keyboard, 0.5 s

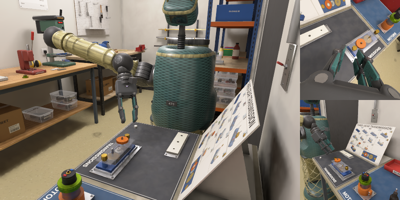R -79 319 727, 14 81 -57, -97 -1 -25, 33. Camera 429, 0 32 95, 100 -1 0

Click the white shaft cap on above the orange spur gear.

> d14 f8 w59 i2 q30 j2
